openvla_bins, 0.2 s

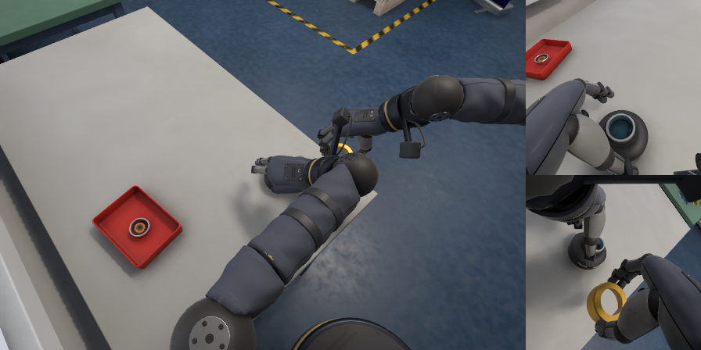R 177 -49 632, -2 51 86, -93 -33 17, 53, tips 15 13 125, 23 80 125, 6 80 125, -11 43 56, -22 42 51. L 46 -16 647, 0 2 100, 100 6 -1, 96, tips 15 12 123, 24 -105 124, 6 -106 125, -10 -40 65, -22 -39 58. Camera 1458, 3 -51 -86

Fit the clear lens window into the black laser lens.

128 128 128 128 128 128 100 128 128 128 128 128 128 128 128 128 128 128 128 128 128 128 128 131 129 153 123 120 255 128 128 128 128 128 128 128 128 128 128 128 128 128 128 129
